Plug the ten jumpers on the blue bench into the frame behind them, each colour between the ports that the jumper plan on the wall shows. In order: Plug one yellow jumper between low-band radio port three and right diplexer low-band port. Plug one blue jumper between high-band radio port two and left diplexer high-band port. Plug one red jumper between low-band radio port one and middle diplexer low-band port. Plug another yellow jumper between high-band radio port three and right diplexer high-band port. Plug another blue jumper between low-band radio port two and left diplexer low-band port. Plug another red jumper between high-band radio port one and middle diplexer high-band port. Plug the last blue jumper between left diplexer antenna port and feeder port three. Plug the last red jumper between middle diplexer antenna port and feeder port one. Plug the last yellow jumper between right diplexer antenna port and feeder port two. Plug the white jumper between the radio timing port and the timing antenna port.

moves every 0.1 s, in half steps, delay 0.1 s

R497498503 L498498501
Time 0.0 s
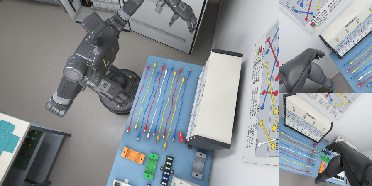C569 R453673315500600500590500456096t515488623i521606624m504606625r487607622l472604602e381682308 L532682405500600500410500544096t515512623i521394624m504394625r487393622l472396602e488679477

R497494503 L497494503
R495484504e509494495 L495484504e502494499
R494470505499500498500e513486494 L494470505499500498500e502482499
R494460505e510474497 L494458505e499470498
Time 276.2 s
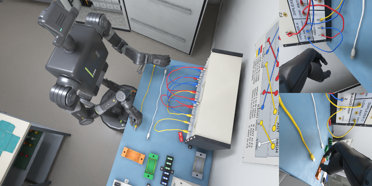C569 R459773296477564427595500470010t515529624i515565625m506544574r490540566l478539559e378765311 L514759405546561564417503556010t515471624i515435626m507456574r490460566l478461559e432763443

L433548521497462505500e461504496
L437546520499468504500e460502500
L445542517499476504500e456502501
L459532511499486504500
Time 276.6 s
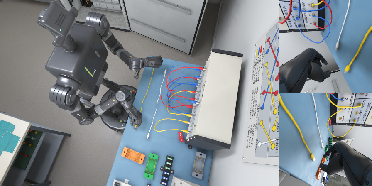C569 R459773296477564427595500470010t515529624i515565625m506544574r490540566l478539559e378765311 L498770410525564573405501532010t515471624i515435626m507456574r490460566l478461559e420764442

L475524508
hold
L500504500
hold
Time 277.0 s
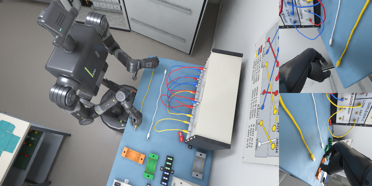C569 R459773296477564427595500470010t515529624i515565625m506544574r490540566l478539559e378765311 L495774411523564573405500530010t515471624i515435626m507456574r490460566l478461559e416764443

L502500499500500500500
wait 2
R503500497 L504500499
R505502496 L505500496
hold
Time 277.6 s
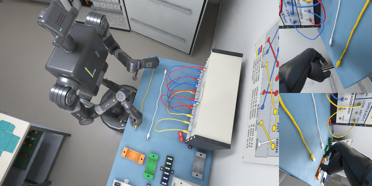C569 R459774296477564427596500470010t515529624i515565625m506544574r490540566l478539559e378765311 L495774411523564573405500530010t515471624i515435626m507456574r490460566l478461559e416764443

hold
hold
R500508500499500498500 L500510500499500498500
R499520503499500496500 L500522500499500496500
R497534503498502494500 L499534498498502494500
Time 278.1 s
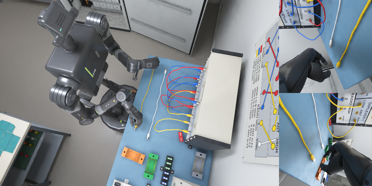C569 R459774296478564427596499470010t515529624i515565625m506544574r490540566l478539559e378765311 L495774411523564573405500530010t515471624i515435626m507456574r490460566l478461559e416764442

R497540505498502492500 L499538498498502492500
R499536503 L499536498
R500530500 L500530500
R501522497e498498486 L502522499
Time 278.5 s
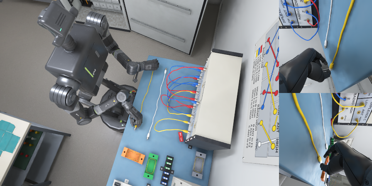C569 R459782296480564426595495469010t515529624i515565625m506544574r490540566l478539559e374764311 L495783411526564572405505530010t515471624i515435626m507456574r490460566l478461559e413763445

R504514499e504498480 L502516499
R504508499
L502504499500500500500
L502502499
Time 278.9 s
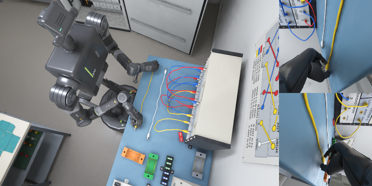C569 R459785296480564426595495470010t513529624i515565625m506544574r490540566l478539559e374764308 L495785411526564572405505531010t513470624i515435626m507456574r490460566l478461559e413763446

Rt502502501i500497500 Lt502498501i500503500
Rt502504501i501495500 Lt502496501i500506500
Rt502505500i501494500
Rt502506500i500494500 Lt502494500i501506500
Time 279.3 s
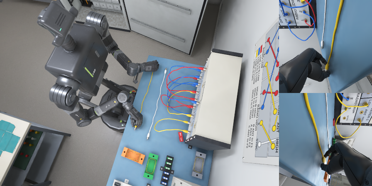C569 R459785296480564426595495469008t513530625i515562626m506544574r490540566l478539559e374764308 L495785411526564572405505530007t513469625i515438626m507456574r490460566l478461559e413763445

Rt502506500i501494500 Lt502493500i501507500
Rt502502500i501497500 Lt502496499i501505499
Rt502505498i501494498 Lt502493498i501506498m500500499
Rt503509497i502490496m500500497r500501498l501500498 Lt503489496i502511496m500500497r500500497l501500498
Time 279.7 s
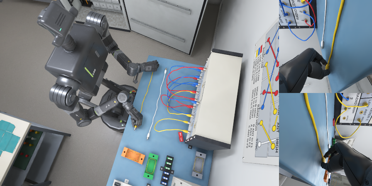C569 R459785296480564426595495470003t513534625i516559627m506544574r490540566l478539559e375764308 L495785410527564572405505531003t513467625i516441627m507456574r490460566l478461559e413763445

Rt502512496i502487495r500500497 Lt503487496i503514495
Rm500500497r500500497l501500497 Li502513495m500500497r500500497l501499497
Rt502512496i502487496m500500497r500500497 Lm500500497r500500497
Rm500500497r500500497l501500498 Lm500500497r500500497l501500498
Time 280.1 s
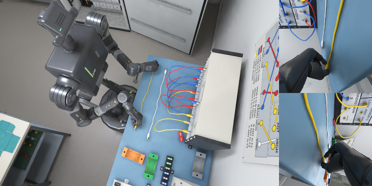C569 R459785296480564426595495469002t513535624i516558626m506544571r490540563l479539557e375764308 L495785411527564572405505530001t514465625i516441626m507456571r490460563l479460557e413763445

Rm500500497r500500497l500500498 Lm500500497r500500497l500500498
R500498500t503514496i503485495m500500497r500500497l500500498 L500498500t503486495i503515494m500500497r500500497l500500498
R500484500t503515495i503484494m500500497l500500498 L500484500t503485495i503517494m500500497l500500498
R500464500t502514496i502486495m500500497r500501498l500501498 L500464500t502486496i502515495m500500497r500499498l500499498
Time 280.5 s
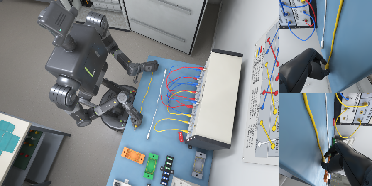C569 R459785296480564426595495470002t514535624i516558626m507544567r490540559l479539554e374764308 L495785411527564572405505530001t514465624i516442626m507456567r490460559l479460554e413763446

R510438497t502509498i501491497m500500497r500501498 L511438496t502491497i501510497m500500497r500499498l500499498
R523424493t502508498i501492497m500501498l500501499 L522424491t501492498i501508498m500499498e537506478
R532428490r499502499l500501499 L530428488r499498499
R535444491l500501500 L532444488i501508497
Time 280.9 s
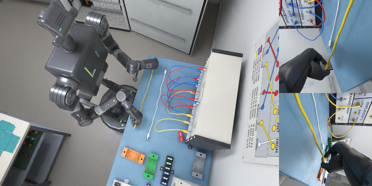C569 R461772296480564426595495470003t514534625i516558626m507545564r490541557l478541552e381765309 L497772410527564572405505531003t514466625i516442626m507455564r490459557l478459552e419764442

R521468493m500500501 L523468493m500500501
R508488498
hold
hold
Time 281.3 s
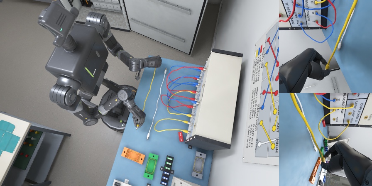C569 R465766295479564426595495469003t514534625i516558626m507545564r490542557l478541552e385765310 L501767408526564572405505530003t513466625i516442626m507455564r490457557l478459552e422764439

hold
hold
hold
R513488500500492500500 L510486493500506500500
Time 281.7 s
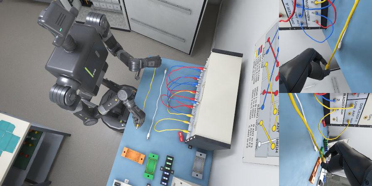C569 R465766295480564426595495469003t514534625i516558626m507545564r490542557l478541552e385765310 L501767408526564572405505530003t513466625i516442626m507455564r490457557l478459552e422764439

R526472502500484500500 L522470483500514500500
R545452503500474500500e539494477 L537450470500526500500
R560438504500468500500e554492470 L547436462501534502500
R566430504501462502500 L551430457503538501500
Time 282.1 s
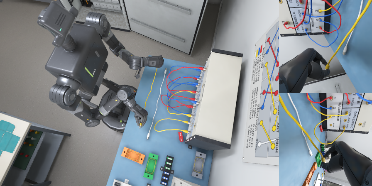C569 R474758295492564423599495486003t514534625i516558626m507545564r490542557l478541552e393764306 L508757403538564567411505546003t513466625i516442626m507455564r490457557l478459552e430764437

R564430503499460503500t501510497i501491497 L551430455502538499500t502490497i502510497
R552434505498460501500t501512496i501489496m500500499 L543434451500540500500t502488496i502511496m500500499
R538440507500462500500t502513496i502488496l500500499 L534440447500540500500t502487496i502513496
R528448510500460500500t502514495i502486495r500501499 L524446444500540500500t502486495i502514495l500499499
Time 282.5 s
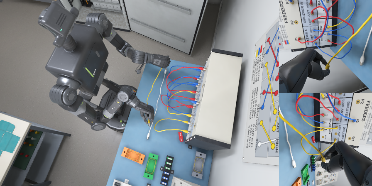C569 R486744297513563424599497514002t514534624i516558626m507545564r490542557l478541552e403761300 L518744392555563554428504569002t513466624i516442626m507455564r490457557l478459552e444761434

R521452508500460500500t503516495i503484495m500500499 L520452443500538500500t502484495i502516494m500500499
R519454507500462500500i503484494 L519454441501540502500i503517494r500500499
R519454509501462502500 L521454441501540502500
R519454509501462502500 L521452441500538500500t503483495i503516494
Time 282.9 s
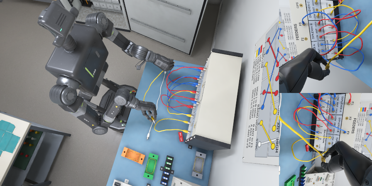C569 R491735299534563430591497541002t514535624i517558626m507545563r490543556l478541551e408757293 L522734379568564537450502587002t513466624i516443626m507455563r490457556l478458551e455757430

R519454509500460500500 L521452441500538500500
R519454509500460500500 L520454443500540500500
R519454509501460502500 L520452443500540500500t503482494i502517493e556462491
R519454509501462502500 L522452443500540500500e566450502
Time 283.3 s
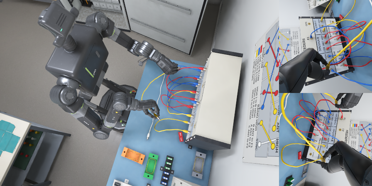C569 R496725301551564442575498566002t514535624i518557626m507545563r490543556l478541551e414752286 L527725366575563517476502597002t513466625i516443626m507455563r490457556l478458551e466750427

R519456509501462502500 L522452443503540501500e566444502
R523462505499462503500 L522454445503540501500e554450491
R530472501498464501500 L522452445501538502500
R544504492500468500500 L520452445498538501500
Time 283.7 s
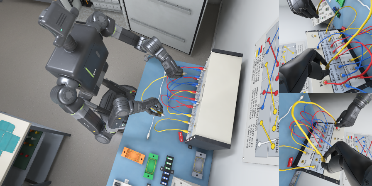C569 R502718302564564458555500583002t514535624i518557626m507545563r490543556l478541551e419745279 L533715353577564497504500600002t513466625i516443626m507455563r490457556l478458551e478739425

R560534483502474499500 L519454448500536500500
R570556476500478500500i501486495 L514464458500530500500e533456492
R576566474500480500500t504517494i501484494 L508476472500520500500e530460507
R576568474500482500500 L505488490500510500500e516478512
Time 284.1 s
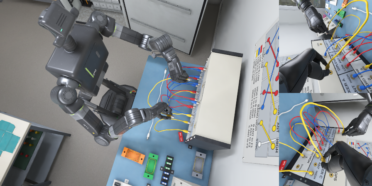C569 R517728298570564469540500592002t514535624i517558626m507545563r490543556l478541551e419744278 L536708343574564481525500597002t513466625i516443626m507455563r490457556l478458551e485729423

R571564478500484500500i502484494 Lt503487496i502512496
R559552481500488500500 Lt503491498i501508498
R544542486 Lr500500501
R529528491499498498500 Li502510497m500500501l501501501
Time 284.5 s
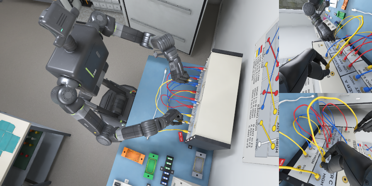C569 R530739294572565476532499595002t515535624i516558626m507545563r490543556l478541551e422743279 L536707342574564480527500596003t513466625i516442626m507455563r490457556l478458551e486728423

R517518495t502511497i502489496
R508506499t501507498i501493498
Rm500500501
Rt501508498r500499501l501500501
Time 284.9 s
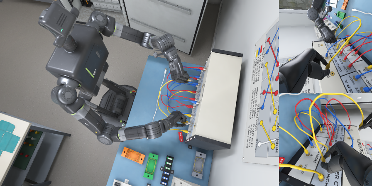C569 R533742293573564476532500595003t515534624i516559626m507545563r490543556l478541551e423743279 L536707343574564480527500596003t514466625i516442626m507455564r490457557l479459552e486729423

Ri501492497
hold
hold
R496496501 L496498501
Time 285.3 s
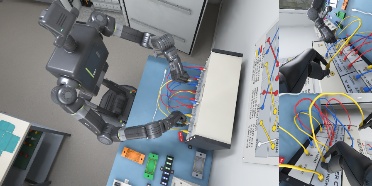C569 R532742293573564476532500595003t515534625i516558626m507545564r490542557l478541552e423743279 L536707343574564480527500596003t514466625i516442626m507455564r490457557l479459552e486729423

R494494502 L494496502
hold
hold
hold
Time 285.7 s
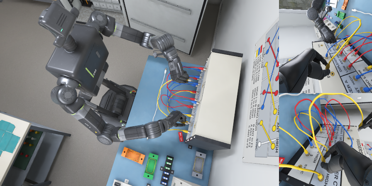C569 R532742293573564476532500595003t515534625i516558626m507545564r490542557l478541552e423743279 L536707343574564480527500596003t514466625i516442626m507455564r490457557l479459552e486729423

hold
R504498501498498501500
R510500499501496502500
R515498500501494502500
R514498498
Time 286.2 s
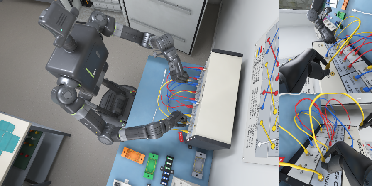C569 R534742293573565477530500595003t515534625i516558626m507545564r490542557l478541552e424742279 L536707343574564480527500596003t514466625i516442626m507455564r490457557l479459552e486729423

R512498498499498498500
R510498499498500494500
R506498500495500483500t500508498m500500501 Lt501491497
R502500499491500471500t499509497i501491498e473528515
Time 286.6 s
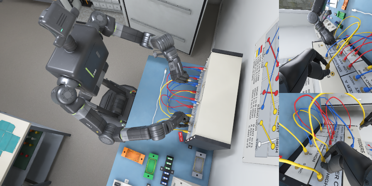C569 R536742292574563477529500596003t515534625i516558625m507545564r490542557l478541552e426741279 L536707343574564480527500596003t514466625i516442626m507455564r490457557l479459552e486729423

R501500497490502469500t499511496i502490497m500500499
R501500497491502471500t498512496i502488496r500501499
R503498497494502481500t498513496i502486495l500500499
Rt499515495i502485494
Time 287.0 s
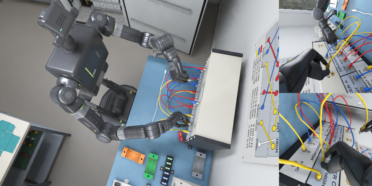C569 R536742292585545474529500596002t515534624i516558626m507545563r490543557l478541551e419747282 L536707343574564480527500596003t513466625i516442626m507455564r490457557l479459552e486728423

R503494497t499517494i503484494
hold
hold
hold
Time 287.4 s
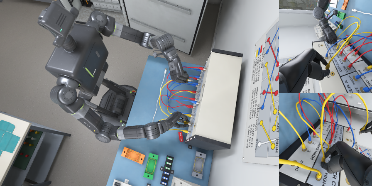C569 R537742292585545474530500596002t515535624i517558626m507545563r490543556l478541551e419747282 L536707343574564480527500596003t513466625i516442626m507455564r490457557l479459552e486728423

R503492497
R506492498499502498500t501525490i503476489l500500501
R510492497t503535483i505467482
R511492496499502498500i505466481
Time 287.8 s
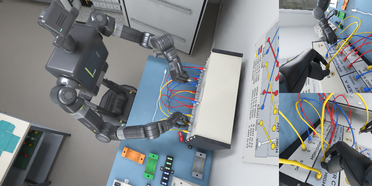C569 R537742292585545473530500595001t514535624i517557626m507545563r490543556l478541551e419747282 L536707343574564480527500596003t513466625i516442626m507455564r490457557l479459552e486728423

R515494493499502498500l501500500
R518496490 L501500502
R522494489
R520496490
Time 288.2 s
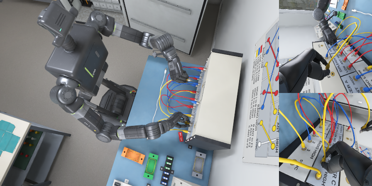C569 R538742291585545473530500595000t513536624i517557625m507545563r490543556l478541551e421746282 L535707343574564480527500596003t513466625i516442626m507455564r490457557l479459552e486729423

R518496490t506534483i506466480
hold
hold
hold
R512496492t503518493i503481492
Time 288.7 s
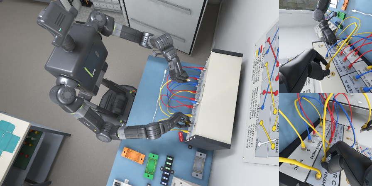C569 R538742291585545473530500595000t514536624i517557625m507545563r490543556l478541551e421746282 L535707343574564480527500596003t513466625i516442626m507455564r490457557l479459552e486729423

R507496496t500501500i500500501 L506502498
R502500499t499499500i499501500 L515510495500498500500
R499502503t498498500i497501499 L527520492500496500500
R495498504t499498500i499501499 L537532490500496500500
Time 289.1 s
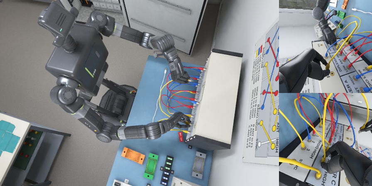C569 R539742291585544472531500595004t514533624i518560626m507545563r490543556l478541551e420746282 L538709342574564481525500597003t513466625i516442626m507455564r490457557l479459552e486729423

R489492506501500502500t500498499i499502499 L541536489
R477480507502500508500t501495500i498506500m500499504r500498503l500499501 L533530492
R464466511504500511500m500498507r500499503l500498505 L523520495t501490497i501511496
R447448517504500513500i499503500m500499507r500497504 L512510498t501491498i501510497
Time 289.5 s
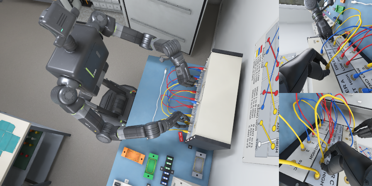C569 R536740292584547473531500595009t514530624i516564625m507544566r490542558l478541552e420746282 L546716340574564482524500597003t513466625i516442626m507455564r490457557l479459552e485730422

R434436523505500515500r500499505e497492484
R426428523505498515500m499501504r500499505l501500502e500488481
R420426525505498515500t501500500m499500502r500500504e504484478
R419428523505500515500m500500502l500500502e505480475
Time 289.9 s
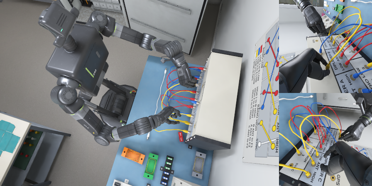C569 R521727297579557475530500595012t514528624i516566625m506543572r490540564l479539557e419745278 L547717340574564481525500597003t513466625i516442626m507455564r490457557l479459552e485730422

R423438516504504513500m500500502l500500502e504480478
R434470491504512511500r500500501e484494482
R444506463502522508500
R454536441501532504500
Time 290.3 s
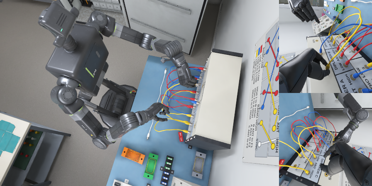C569 R505719295571564471538500592012t515528624i516566625m506543574r490540566l478539559e415743273 L547717340574564481525500597003t513466625i516442626m507455564r490457557l479459552e485730422

R462550432500536500500 L498498501
R471546440500530500500
R481530460500520500500
R492514482500510500500
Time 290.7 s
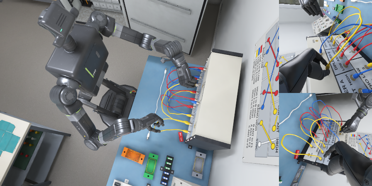C569 R499728283563565457557500582012t515528624i516566625m506543574r490540566l478539559e402747272 L547717339574564481525500597003t513466625i516442626m507455564r490457557l479459552e485730422

R496504495
hold
R499496503
L499496503
L504496501501500504500
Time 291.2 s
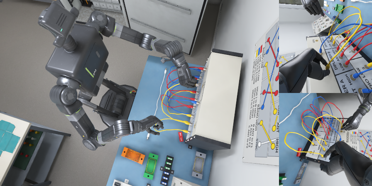C569 R498729282562565456558500582012t515528624i516566625m506543574r490540566l478539559e401748272 L547717339574564481525500597003t513466625i516442626m507455564r490457557l479459552e485730422

L510496499502502506500
L514496498500502506500
L512498498
L510498499499500496500
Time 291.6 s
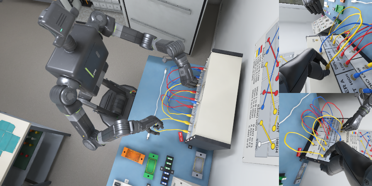C569 R498729282562565456558500582012t515528624i516566625m506543574r490540566l478539559e401748272 L549717339572567481525500597003t513466625i516442626m507455564r490457557l479459552e486728421

L506498500496500489500
L505500503493498479500
L504500505490498469500t502489497i502510496
L502502506490498468500t502488497i502512496
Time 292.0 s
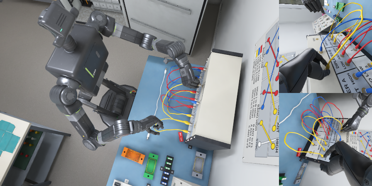C569 R498729282563564456558500582012t515528624i516566625m506543574r490540566l478539559e401748272 L550716338578559480525500597003t513467625i516443626m507455564r490457557l479459552e484731423

L502500506491498471500t501486496i501513495r500500499
L503498503494498481500t501484495i501514495m500500499l500499499
Lt501483494i502516494
L503496503499500498500t502481494i503517493
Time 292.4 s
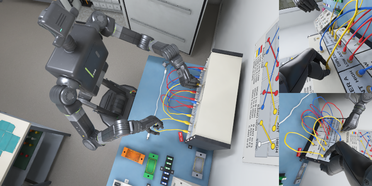C569 R498729282563565456558500582012t515528624i516566625m506543574r490540566l478539559e401748272 L551717338587545478524501597003t514466625i516443626m507455564r490457556l478459551e481735425

hold
Lt502482494r500499500
hold
hold
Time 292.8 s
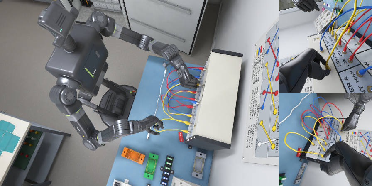C569 R498729282563565456558500582012t515528624i516566625m506543574r490540566l478539559e401748272 L551717338587544477525501597002t513466625i516444625m507455563r490457556l478458551e481736425

L507496502499496498500
L511496501499492498500t503472489i505525488l500500501
L513498500t505463482i507534481
L517498501500496500500t505462481i507534480
